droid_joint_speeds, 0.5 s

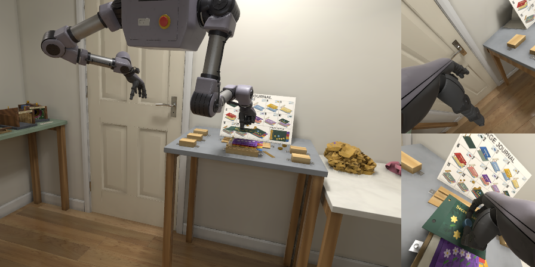R joints -17 -3 118 -2 -64 -2, 380 -258 105, 0 0 -100, 100 0 0, 8, tips 15 29 108, 22 59 110, 5 45 62, -12 43 56, -28 40 50. L joints -49 55 142 4 -55 53, 291 341 216, 0 0 -100, -100 0 0, 96, tips 15 12 123, 26 -105 124, 5 -106 125, -16 -106 122, -40 -102 103. Torso joints 757. Base. Camera -941 -582 400, 89 38 -24, 41 -91 7

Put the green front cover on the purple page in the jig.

[0.00, 0.01, 0.00, 0.01, 0.00, 0.01, 1.00, 0.000, 0.000, 0.000, 0.000, 0.000, 0.000, 0.000, 0.000, 0.000, 0.000, 0.000, 0.000, 0.000, 0.000, 0.000, 0.07, -0.13, 0.01, 0.06, -0.06, -0.16, 0.00, 0.000, 0.000, 0.000, 0.000, 0.000, 0.000, 0.000, 0.000, 0.000, 0.000, 0.000, 0.000, 0.000, 0.000, 0.000, 0.000, 0.002, -0.055, -0.041]
